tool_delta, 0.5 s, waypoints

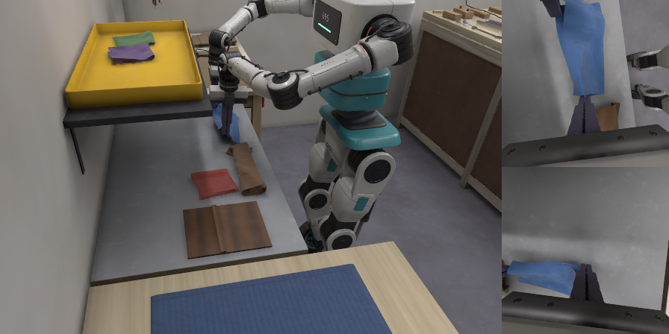R -145 683 1453, -13 99 -5, -14 3 99, 2. L -82 692 1257, -8 100 3, 98 8 16, 2. Base. Camera 756, 1 56 83, 100 -1 0

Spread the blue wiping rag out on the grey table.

R483501454504500495498 L505515456505504496498 B500500500
